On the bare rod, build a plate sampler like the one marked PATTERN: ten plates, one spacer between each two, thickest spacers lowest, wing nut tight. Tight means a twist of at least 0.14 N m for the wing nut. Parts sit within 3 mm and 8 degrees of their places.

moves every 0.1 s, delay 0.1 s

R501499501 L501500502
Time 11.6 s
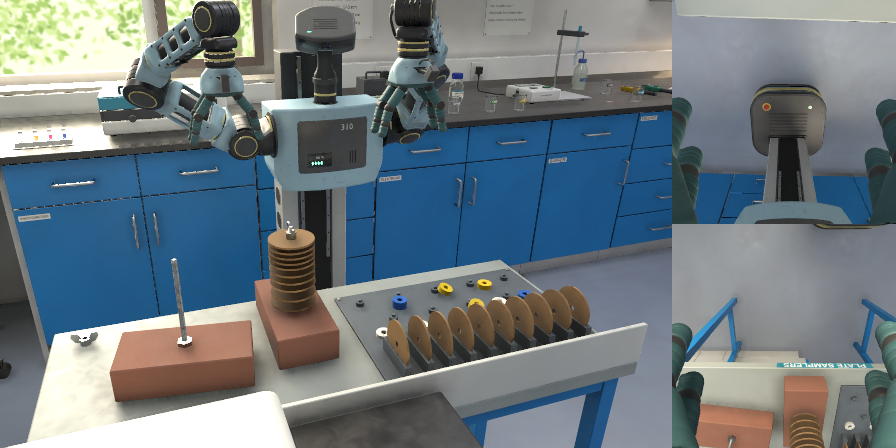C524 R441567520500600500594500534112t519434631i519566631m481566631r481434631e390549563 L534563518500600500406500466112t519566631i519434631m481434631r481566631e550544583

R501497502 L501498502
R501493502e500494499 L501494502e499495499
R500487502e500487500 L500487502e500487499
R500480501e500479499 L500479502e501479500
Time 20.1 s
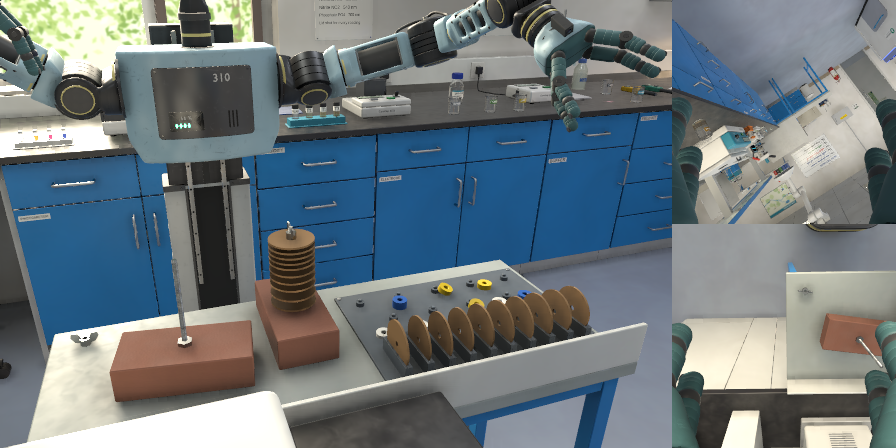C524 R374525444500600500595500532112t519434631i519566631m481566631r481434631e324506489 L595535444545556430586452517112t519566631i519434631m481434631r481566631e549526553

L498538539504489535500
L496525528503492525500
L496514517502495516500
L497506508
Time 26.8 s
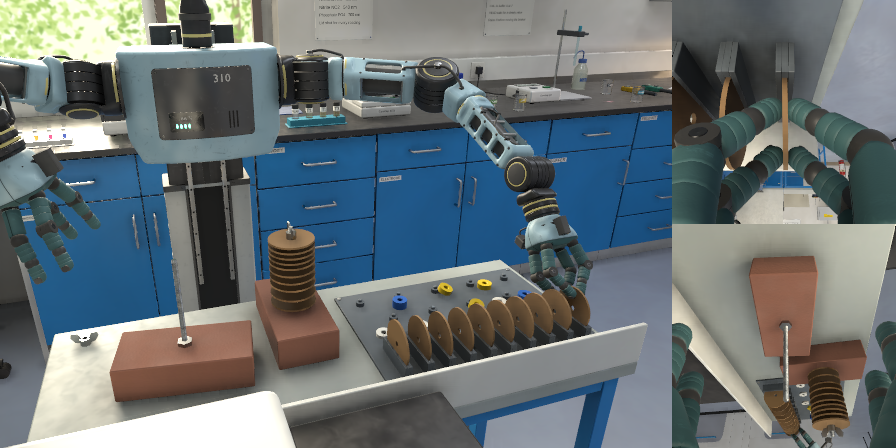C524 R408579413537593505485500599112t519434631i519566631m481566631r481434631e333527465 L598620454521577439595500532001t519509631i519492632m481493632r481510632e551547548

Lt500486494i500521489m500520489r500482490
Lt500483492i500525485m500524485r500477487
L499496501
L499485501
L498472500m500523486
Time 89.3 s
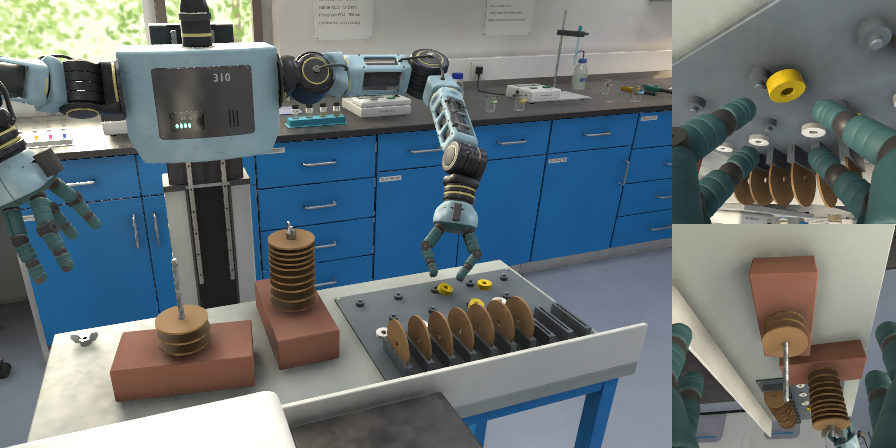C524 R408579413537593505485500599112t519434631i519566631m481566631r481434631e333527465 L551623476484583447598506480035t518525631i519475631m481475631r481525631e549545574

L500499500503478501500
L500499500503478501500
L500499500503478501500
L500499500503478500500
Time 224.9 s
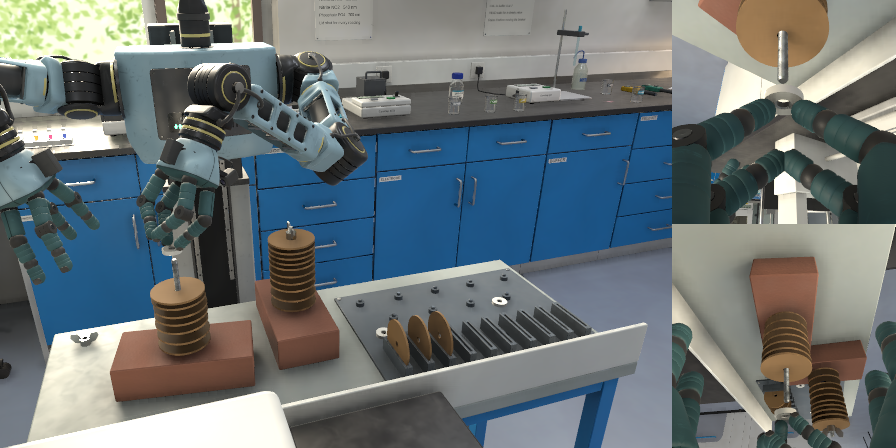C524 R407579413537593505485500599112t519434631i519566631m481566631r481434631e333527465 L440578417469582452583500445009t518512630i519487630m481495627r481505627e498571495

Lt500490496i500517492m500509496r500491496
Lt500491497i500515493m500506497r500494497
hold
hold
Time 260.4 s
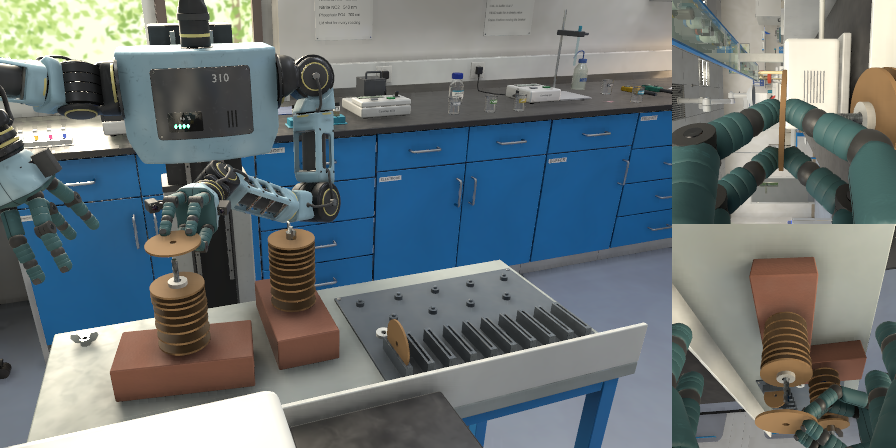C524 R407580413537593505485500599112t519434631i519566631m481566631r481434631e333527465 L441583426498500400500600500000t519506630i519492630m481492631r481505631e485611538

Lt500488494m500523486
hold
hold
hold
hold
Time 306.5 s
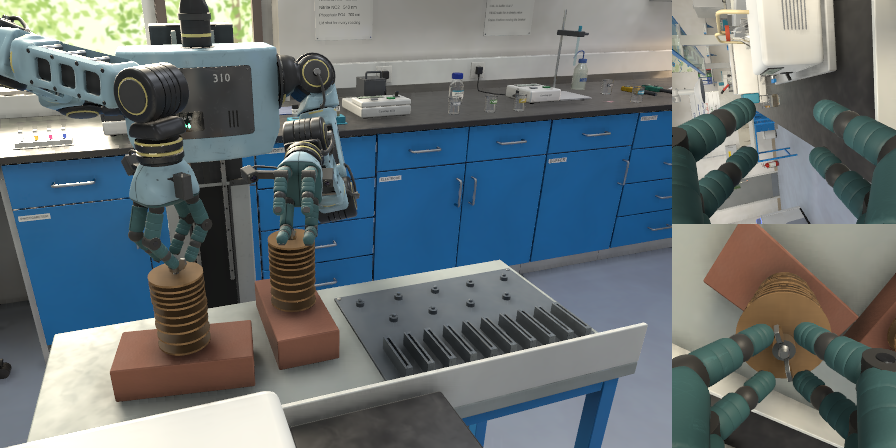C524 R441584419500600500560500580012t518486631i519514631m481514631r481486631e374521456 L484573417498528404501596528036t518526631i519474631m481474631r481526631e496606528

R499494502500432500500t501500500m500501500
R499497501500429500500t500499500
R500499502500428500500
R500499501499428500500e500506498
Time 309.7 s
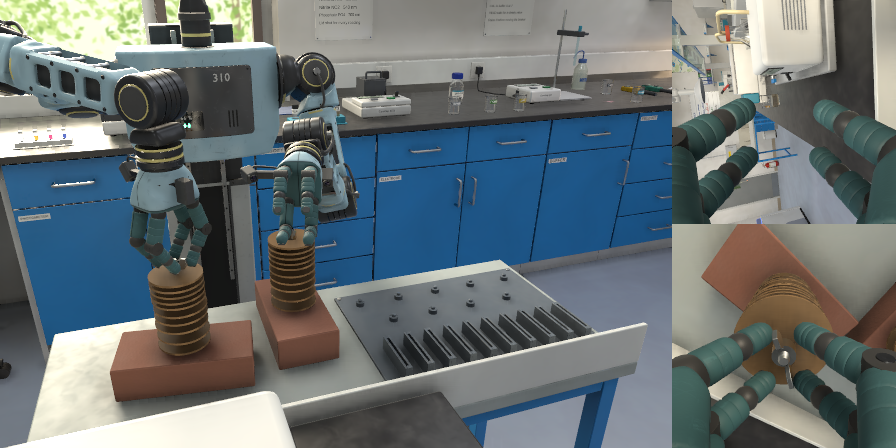C524 R441587419500600500566500575012t518486631i519514631m481514631r481486631e374523455 L484573417498528404501596528036t518526631i519474631m481474631r481526631e496606528

hold
hold
hold
R499493501500489500500
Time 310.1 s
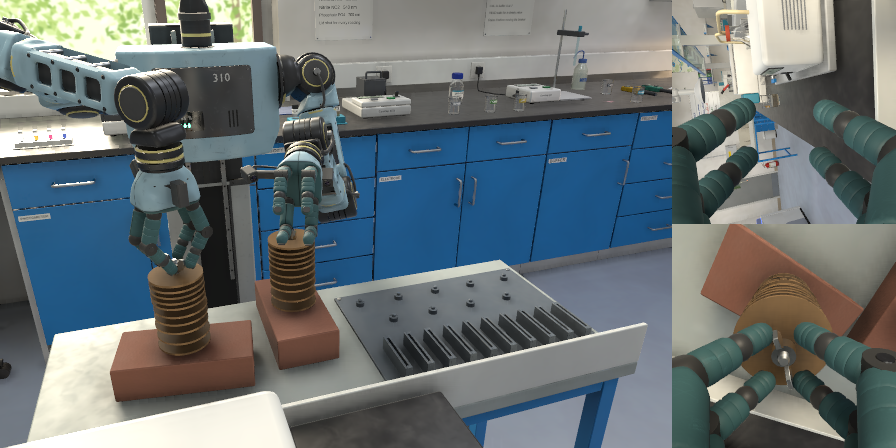C524 R441587419500600500573500568012t518486631i519514631m481514631r481486631e374522455 L484573417498528404501596528036t518526631i519474631m481474631r481526631e496606528

R499487501500475500500
R499485501499456500500m500499500
R500489502499441500500m500501500
R500494502499432500500t500499500
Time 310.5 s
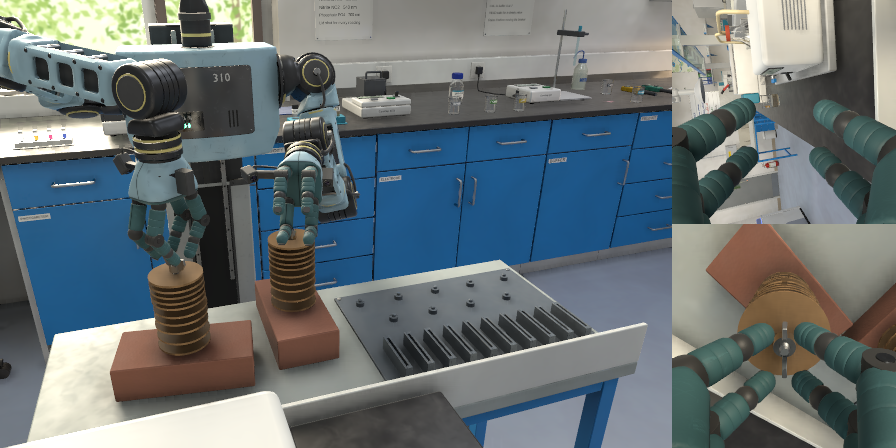C524 R441583419501600500546500589011t518486631i519514631m481513631r481486631e374522455 L484573417498528404501596528036t518526631i519474631m481474631r481526631e496606528

R500497501500429500500t500499501
R499499501500428501500
R499500501500428501500
R500500501499428500500
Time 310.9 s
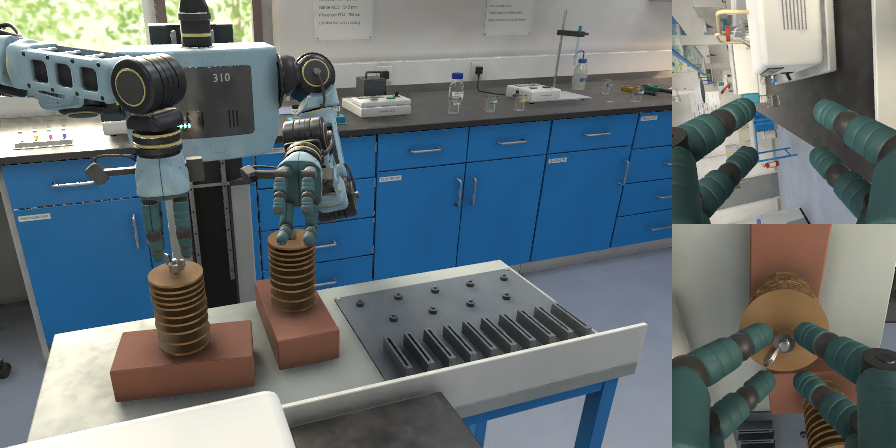C524 R441582419500600500452500588013t518485631i519514631m481514631r481486631e373525454 L484573417498528404501596528036t518526631i519474631m481474631r481526631e496606528

R500500501499428500500e500505499
R500499502499428500500
R500499502500428500500
R500499501500429500500
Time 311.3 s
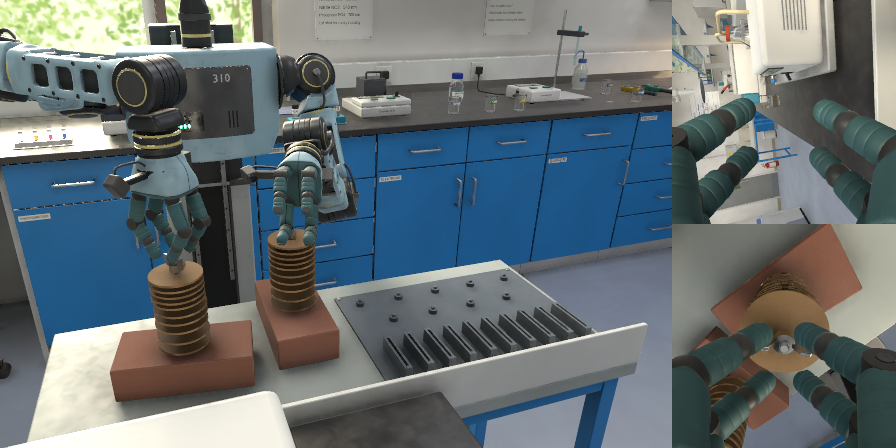C524 R441582419500600499405500530012t518485631i519514631m481514631r481486631e373526454 L484573417498528404501596528036t518526631i519474631m481474631r481526631e496606528

R499500501500429500500
R499501501500428500500
R499503501499431500500
R500507501499447500500
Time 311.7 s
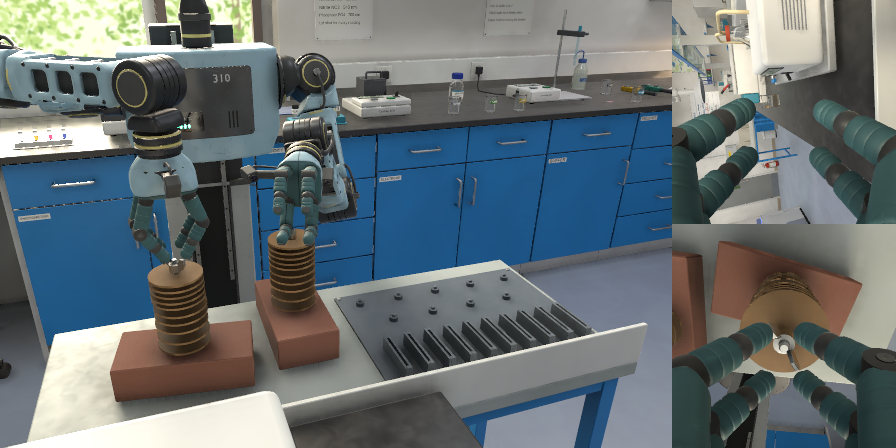C524 R441583419500600500422500438012t518485631i519514631m481514631r481486631e372530453 L484573417498528404501596528036t518526631i519474631m481474631r481526631e496606528

R500512501500469500500
R500511501500502500500e503502499
R500508501500532500500
R500503501500555500500
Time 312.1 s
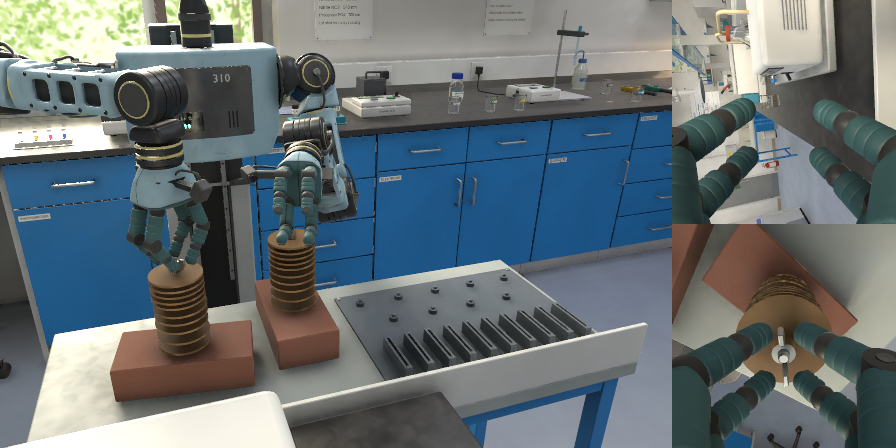C524 R441586419500600500435500424012t518485631i519514631m481514631r481486631e372531453 L484573417498528404501596528036t518526631i519474631m481474631r481526631e496606528

R500501502500566500500
R499500501500571500500
R499500501500572500500t500501499
R500500501500572499500m500499500e501493502
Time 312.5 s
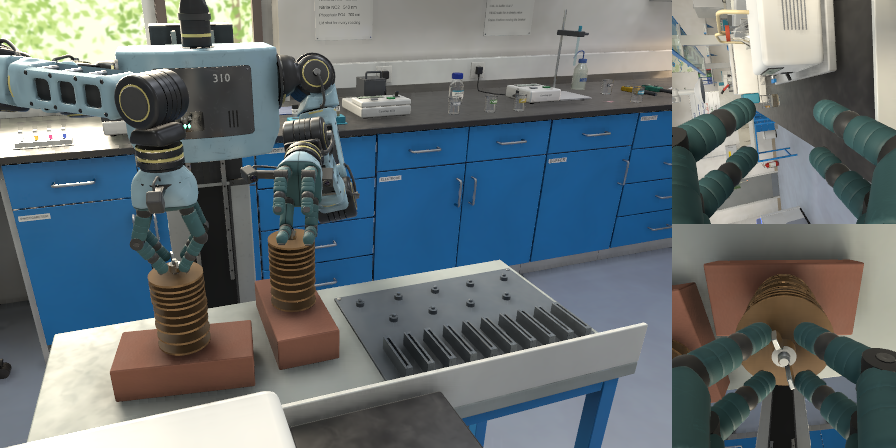C524 R441587419500600500400500504013t518485632i519514631m481515631r481486631e372530453 L484573417498528404501596528036t518526631i519474631m481474631r481526631e496606528

R500499501500572500500
R500499501500572500500
R499499501500573500500t500501500m500498500
R500499502500573500500
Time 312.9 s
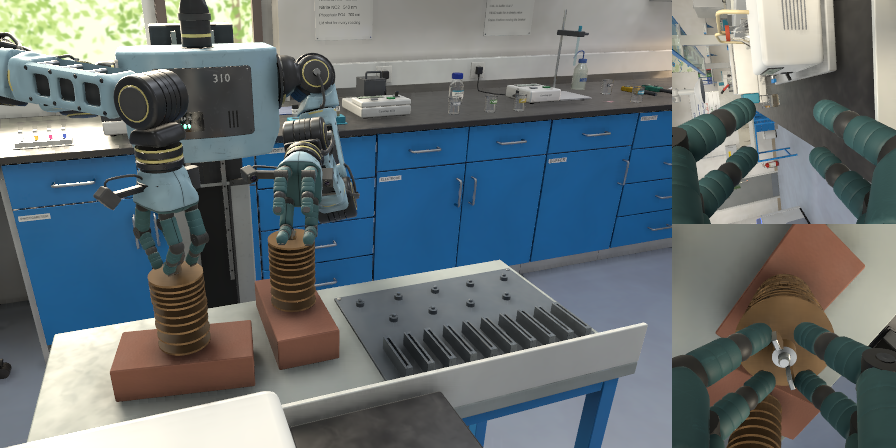C524 R441587419500600500440500580013t518485631i519514631m481515631r481486631e373527454 L484573417498528404501596528036t518526631i519474631m481474631r481526631e496606528

R499499502500572500500
R500500502500572500500m500497499
R500500501500572500500
R500499501500570500500t500502500e505491503
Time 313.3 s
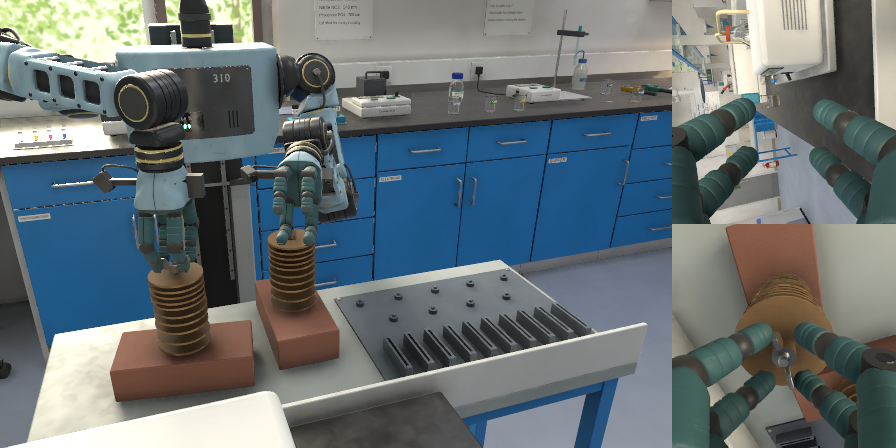C524 R441587419500600499523500597013t518485631i519514631m481514631r481486631e373525454 L484573417498528404501596528036t518526631i519474631m481474631r481526631e496606528

R500498501500561500500
R500493501500531500500
R500488501500497500500
R499486501500463500500t500501499
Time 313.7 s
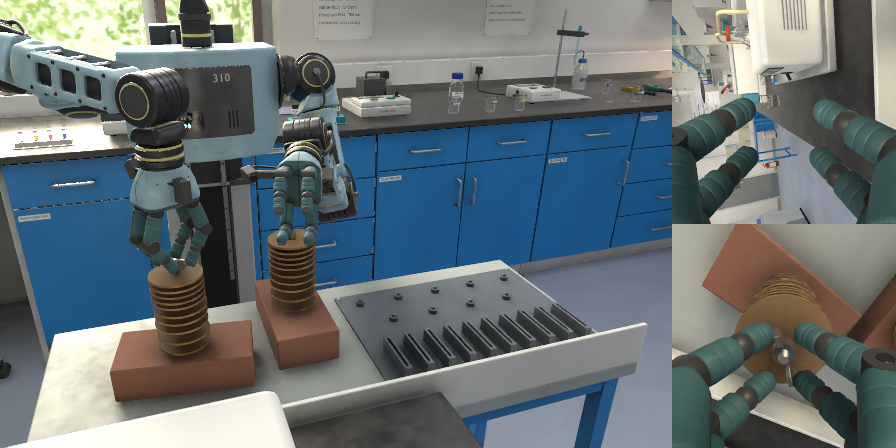C524 R441585419500600499564501577011t518486631i519514631m481514631r481486631e374522455 L484573417498528404501596528036t518526631i519474631m481474631r481526631e496606528

R499489501500443500500m500499500
R499494501500432500500t500499500m500501500
R500498501500429500500
R500499501500428500500
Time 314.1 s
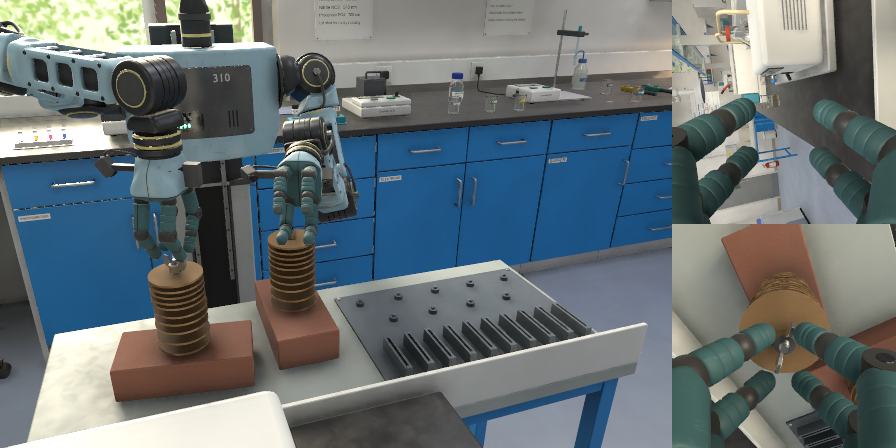C524 R441582419500600500505500600011t518487631i519514631m481513631r481486631e373523455 L484573417498528404501596528036t518526631i519474631m481474631r481526631e496606528

R500499502500428500500
R500499502499428500500e501505498
R500499502499428500500
R499500501499428500500
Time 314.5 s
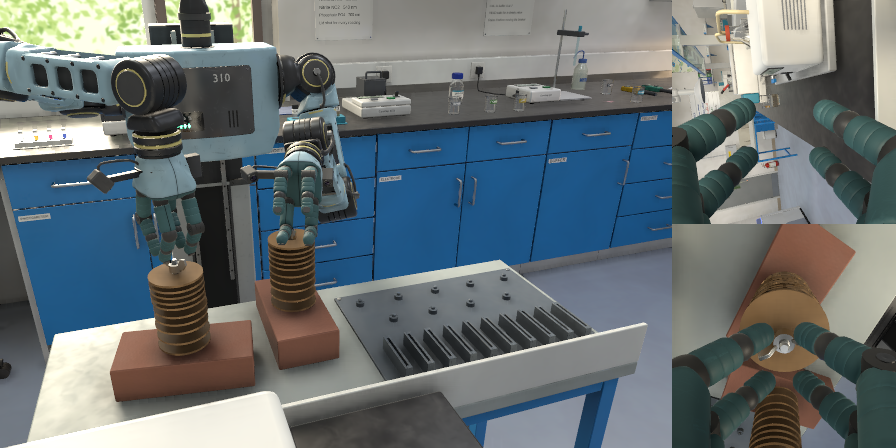C524 R441582419500600500426500568012t518486631i519514631m481514631r481486631e373526454 L484573417498528404501596528036t518526631i519474631m481474631r481526631e496606528

R499500501500428500500
R499500501500428500500
R500500501500428500500
R500500501499428500500
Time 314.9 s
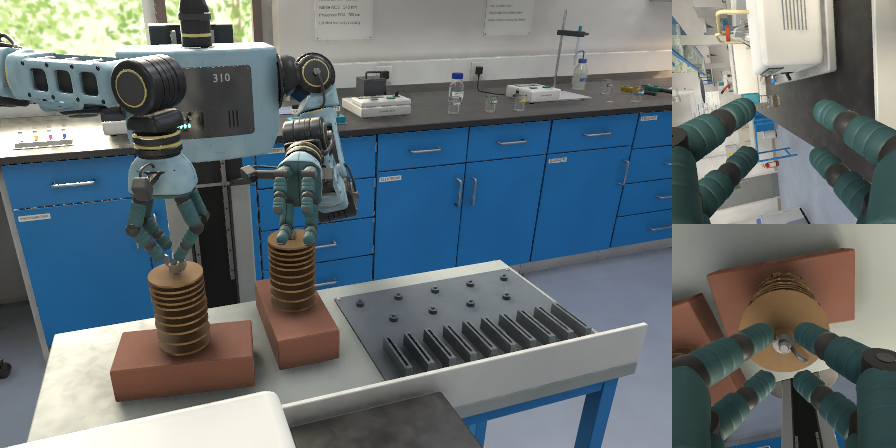C524 R441583419500600500403500476012t518486631i519514631m481514631r481486631e372529453 L484573417498528404501596528036t518526631i519474631m481474631r481526631e496606528

R500502501499432500500e501504499
R500507501499447500500
R500512501500466500500
R499510501500483500500
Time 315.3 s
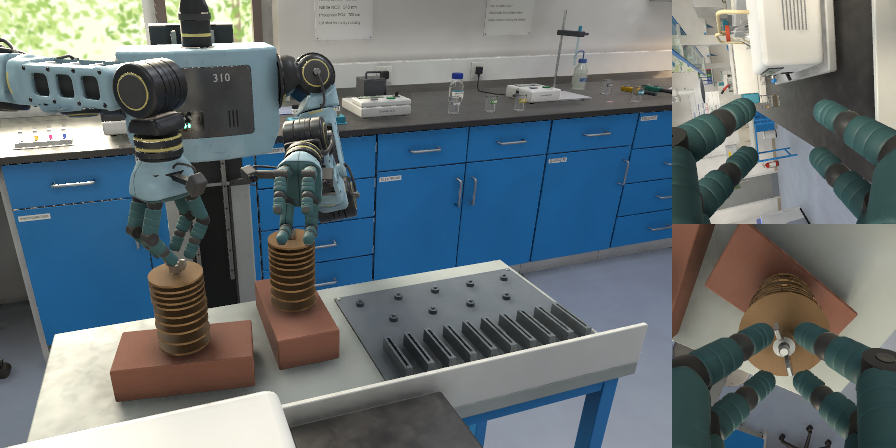C524 R441584419500600499437500422012t518486631i519514631m481514631r481486631e372530453 L484572417498528404501596528036t518526631i519474631m481474631r481526631e496606528

hold
hold
R500500502
hold
hold
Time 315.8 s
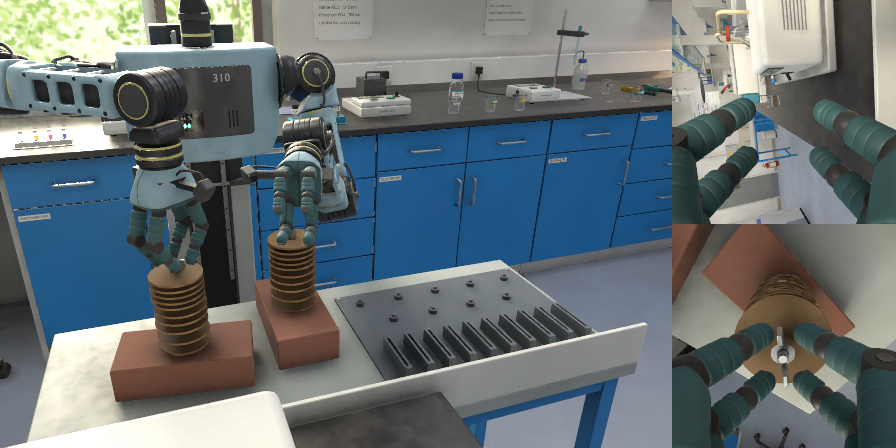C524 R441586419500600500445500417012t518486631i519514631m481514631r481486631e372531453 L484573417498528404501596528036t518526631i519474631m481474631r481526631e496606528

hold
R500501501500519500500
R500502501500539500500
R500502501500558500500
R500501501500567500500
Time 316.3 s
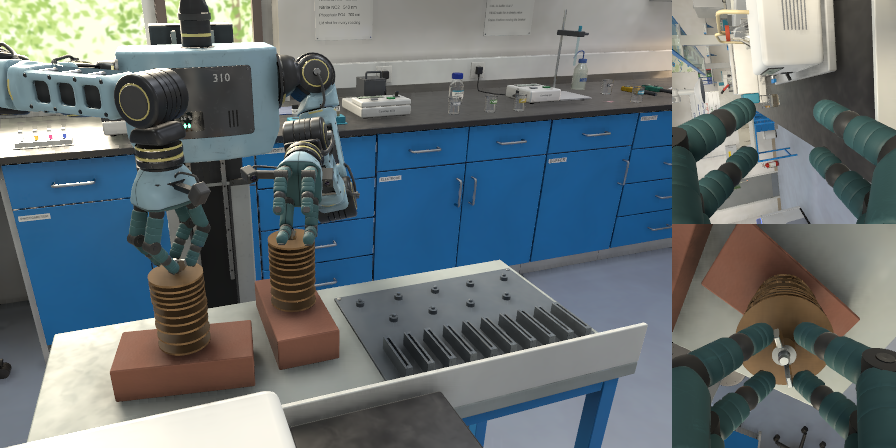C524 R441587419500600500430500429012t518486631i519514631m481514631r481486631e372531453 L484573417498528404501596528036t518526631i519474631m481474631r481526631e496606528

R500500501500571500500
R500499501500572500500e502493502
R499499501500572500500m500499500
R499499501500572500500
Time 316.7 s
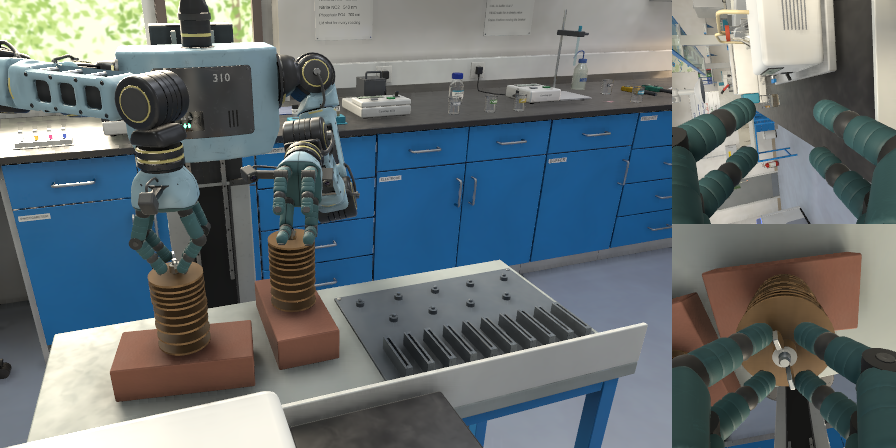C524 R441587419500600500401500515012t518485631i519514631m481515631r481486631e372529453 L484573417498528404501596528036t518526631i519474631m481474631r481526631e496606528

R500500501500572500500
R500499501500573500500
R500499501500573500500m500498500
R500500501500573500500e503492503
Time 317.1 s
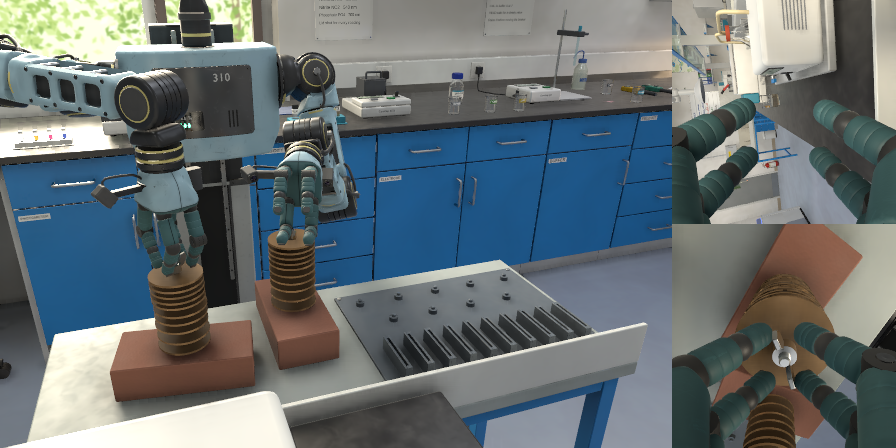C524 R441587419500600500439500580013t518485631i519514631m481515631r481486631e373528453 L484573417498528404501596528036t518526631i519474631m481474631r481526631e496606528

R500500502500572500500
R500499502500572500500
R500499501500569500500m500498499
R500498501500561500500m500498499
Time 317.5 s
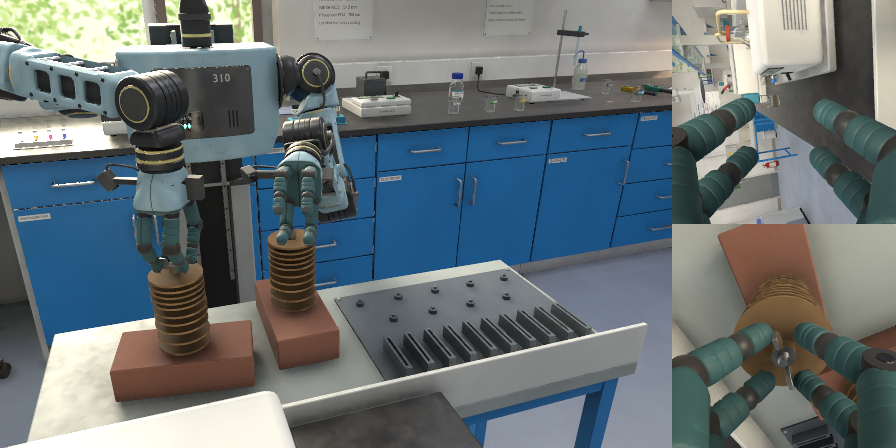C524 R441587419500600500534500594013t518485631i519514631m481514632r481486631e373525455 L484573417498528404501596528036t518526631i519474631m481474631r481526631e496606528

R499493501500531500500
R499488501500497500500t500501499
R499486501500463500500
R500489501500443500500t500501500
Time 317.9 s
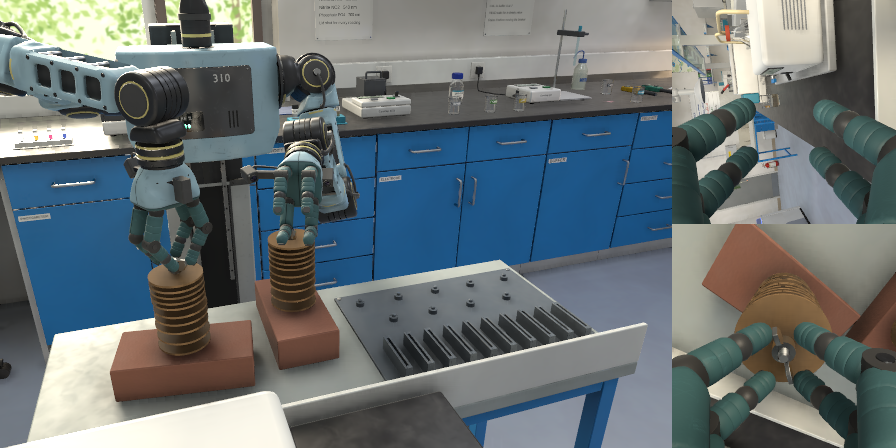C524 R441585419500600500564500577012t518486631i519514631m481514631r481486631e373523455 L484573417498528404501596528036t518526631i519474631m481474631r481526631e496606528

R500494501500432500500m500501500
R500497501500429500500
R500499501500428500500t500499500
R500500502499428500500e500506498
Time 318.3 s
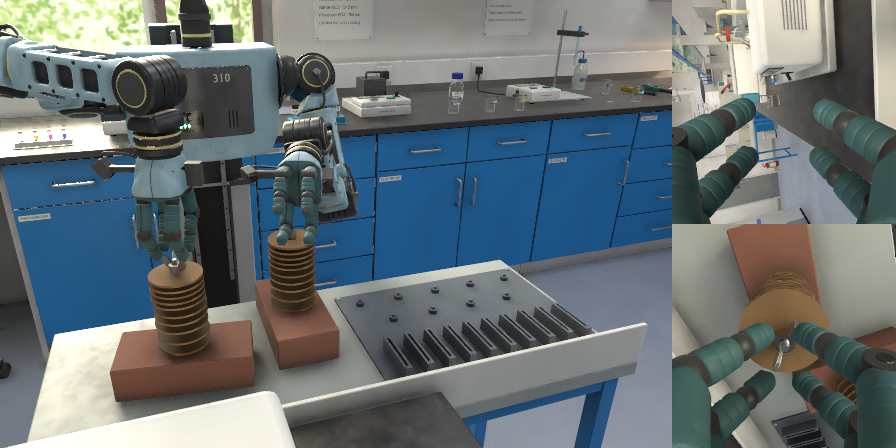C524 R441583419500600500494500600011t518486631i519514631m481514631r481486631e373525454 L484573417498528404501596528036t518526631i519474631m481474631r481526631e496606528

R500500502499428500500
R499500502499428500500
R499499501500428500500
R499499501500428500500
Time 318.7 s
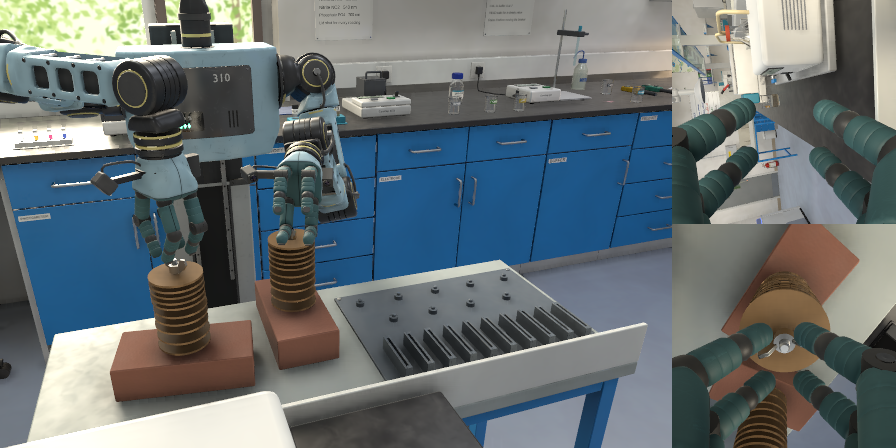C524 R441583419500600500419500559012t518485631i519514631m481514631r481486631e372527454 L484572417498528404501596528036t518526631i519474631m481474631r481526631e496606528

R500500501500428500500e501505499
R500500501499428500500
R500500501499428500500
R500502501499432500500
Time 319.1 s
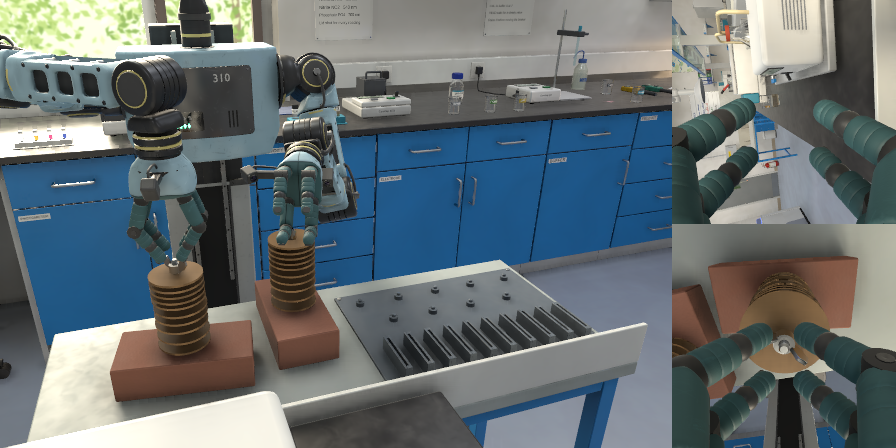C524 R441583419500600500406500465013t518485631i519514631m481514631r481486631e372530453 L484573417498528404501596528036t518526631i519474631m481474631r481526631e496606528

R499508501500447500500
R500512501500469500500
R500512501500502500500
R500508501500532500500
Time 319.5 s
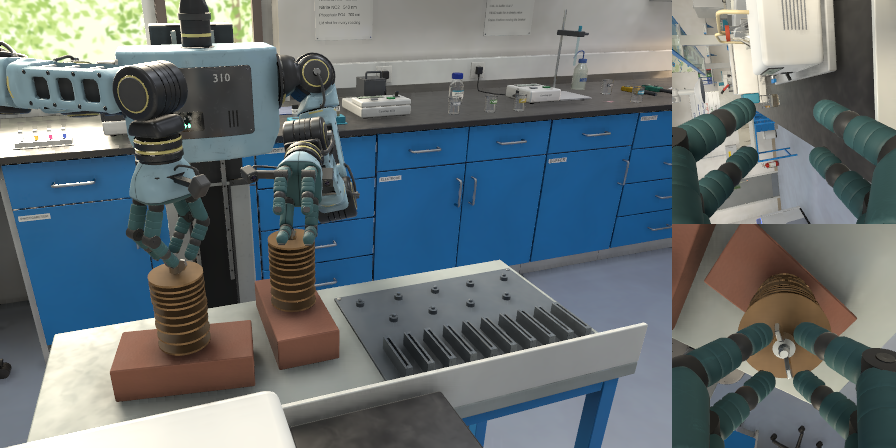C524 R441585419500600500440500420013t518485631i519514631m481514631r481486631e372532453 L484573417498528404501596528036t518526631i519474631m481474631r481526631e496606528

R499503501500555500500e501496501
R499501502500566500500t500501500
R500500501500571500500
R500500502500572500500m500499500
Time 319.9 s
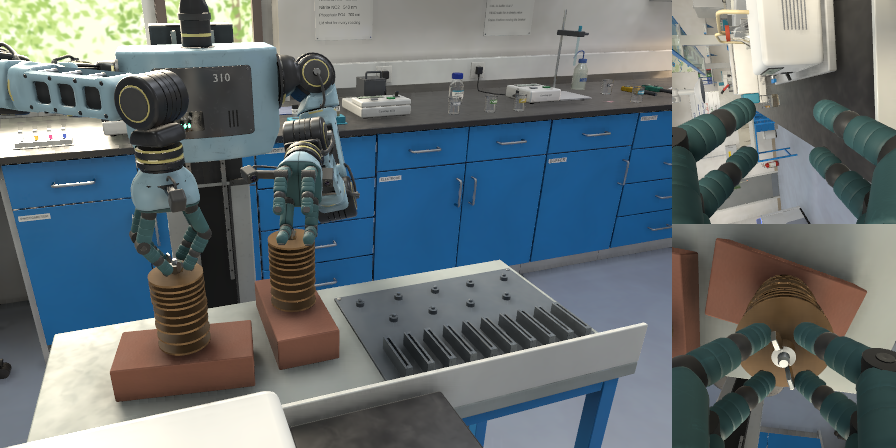C524 R441587419500600500408500461013t518485631i519514631m481515631r481486631e372531453 L484572417498528404501596528036t518526631i519474631m481474631r481526631e496606528

R500499501500572500500
R500499501500572500500
R500499501500572500500t500501500e503493502
R500499501500573500500m500498500
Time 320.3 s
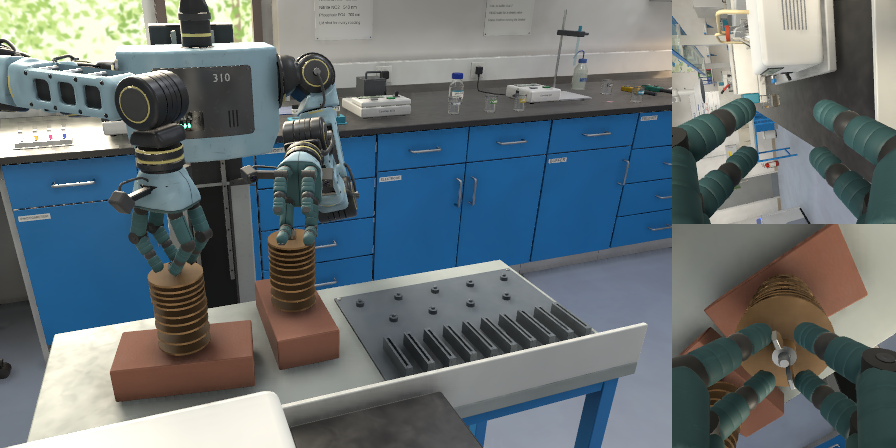C524 R441587419500600500417500555013t518485631i519514631m481515631r481486631e372529453 L484573417498528404501596528036t518526631i519474631m481474631r481526631e496606528

R499499501500573500500
R500500502500573500500t500501500
R500500501500572500500m500497499
R500500501500572500500
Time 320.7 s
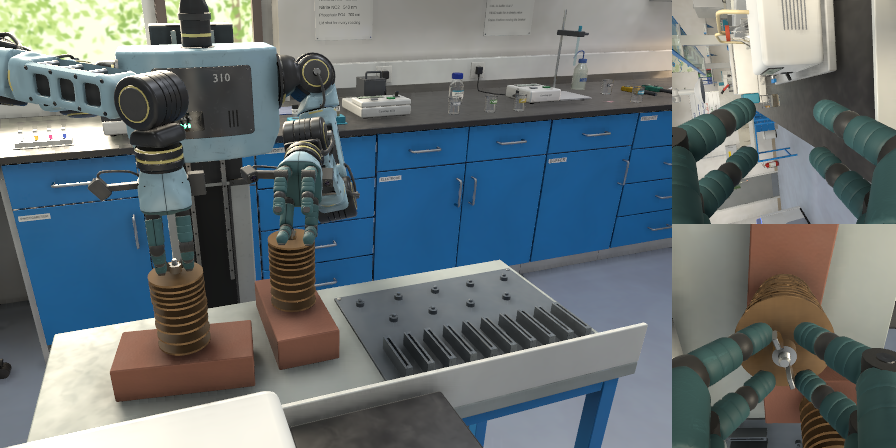C524 R441587419500600500480500598012t518485631i519514631m481515632r481486631e373527454 L484573417498528404501596528036t518526631i519474631m481474631r481526631e496606528

R500499501500569500500
R500499501500563500500t500501499e504494502
R500499501500543500500
hold
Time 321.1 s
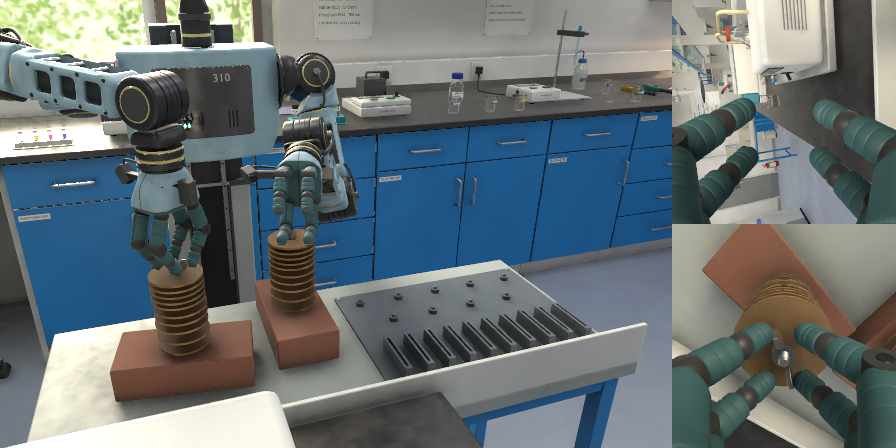C524 R441587419500600500559500580012t518486631i519514631m481514631r481486631e373525454 L484573417498528404501596528036t518526631i519474631m481474631r481526631e496606528

R499500501500507500500
hold
hold
Rt501501500
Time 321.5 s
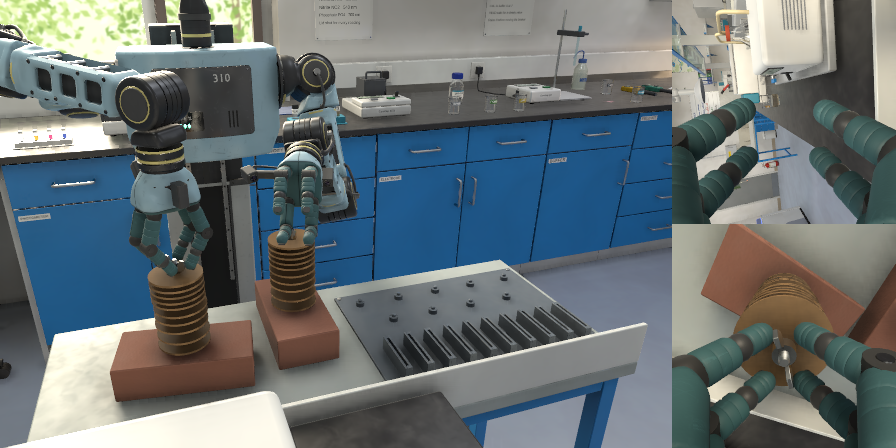C524 R441587419500600500574500567012t518486631i519514631m481514631r481486631e374524455 L484573417498528404501596528036t518526631i519474631m481474631r481526631e496606528

R500498502500498500500t501494500i500506500m500505499r500494500
R500493502500488500500t500492500i500507500m500507499r500493500
R500487501500475500500m500507499
R499484501500456500500m500504500
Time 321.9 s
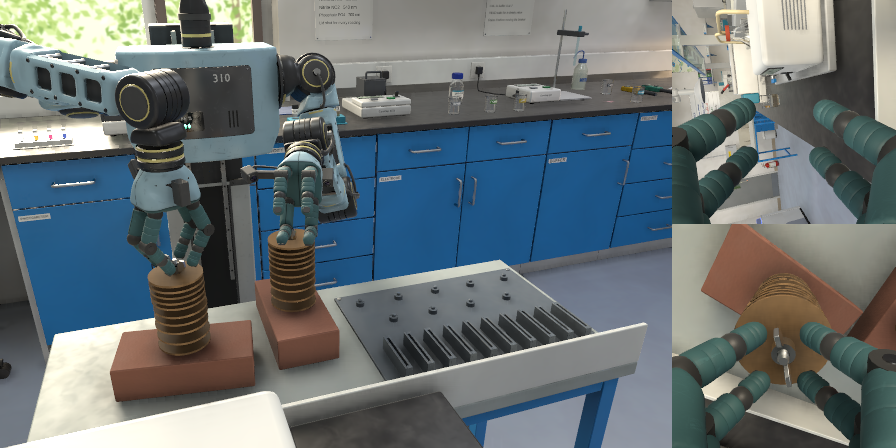C524 R441586419500600500568500573022t519480631i519519631m481518630r481481631e373524455 L484573417498528404501596528036t518526631i519474631m481474631r481526631e496606528

R499485501500442500500t500499500m500502501
R499490502500432500500
R500495501500429500500
R500499501500428500500e501504499
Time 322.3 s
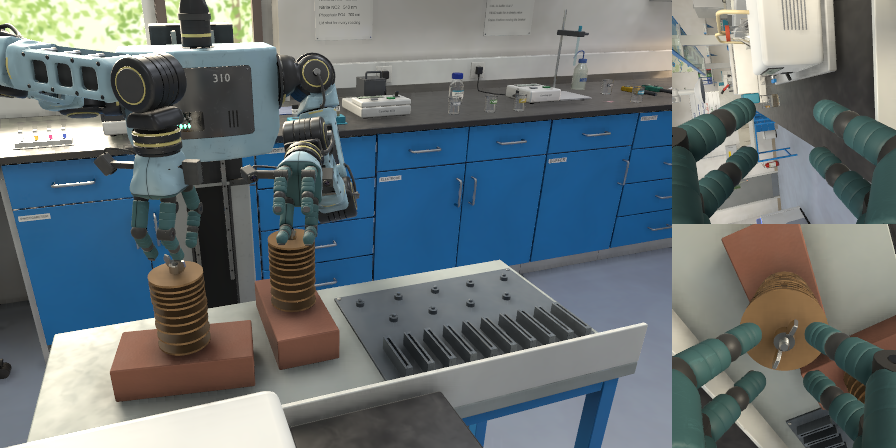C524 R441582419500600500494500600026t519478631i519521631m481521631r481479631e373525454 L484573417498528404501596528036t518526631i519474631m481474631r481526631e496606528

R500499501499428500500
R500499502499428500500
R500499502499428500500
R500500502500428500500
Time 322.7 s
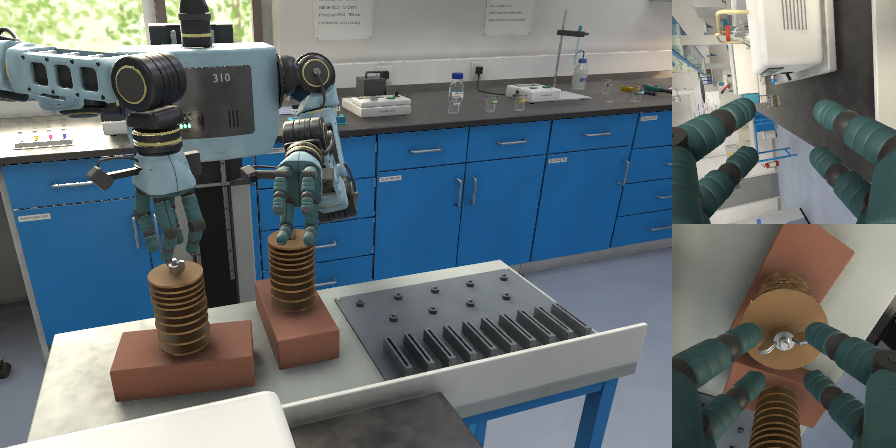C524 R441581419500600500426500568026t519478631i519521631m481521631r481479631e373526454 L484573417498528404501596528036t518526631i519474631m481474631r481526631e496606528

R500500501500428500500
R499500501500429500500
R499499501499429500500
R499499501499428500500
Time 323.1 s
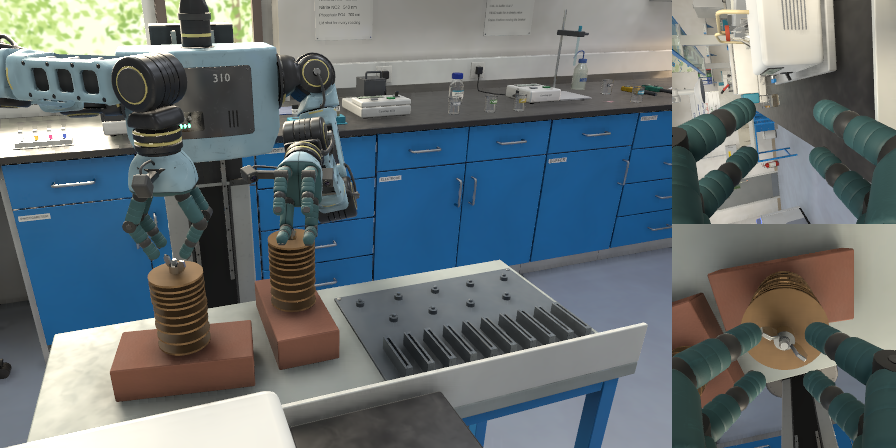C524 R441582419500600500401500487026t519478631i519521631m481521631r481479631e373529453 L484573417498528404501596528036t518526631i519474631m481474631r481526631e496606528

R500499501499431500500
R500500501500447500500e502501500
R500500501500466500500
R500499501500483500500
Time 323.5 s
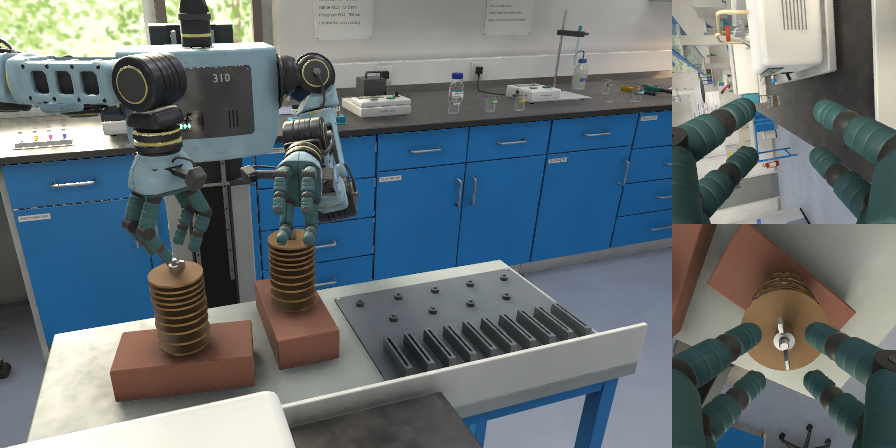C524 R441582419500600500437500422026t519478631i519521631m481521631r481479631e372530453 L484573417498528404501596528036t518526631i519474631m481474631r481526631e496606528

hold
hold
hold
R499504501t500504500i500495500m500495500r500505500
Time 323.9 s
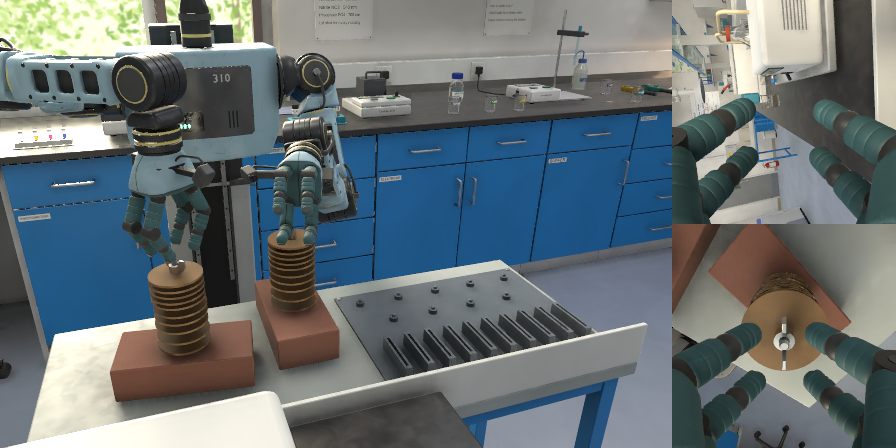C524 R441581419500600500445500416026t519478631i519521631m481521631r481479631e372530453 L484573417498528404501596528036t518526631i519474631m481474631r481526631e496606528

R499509501
R499513501t500504500i500495500m500495500r500505500
R500513501t500504500i500495500m500495500r500505500
R500510501t500504500i500495500m500495500r500505500
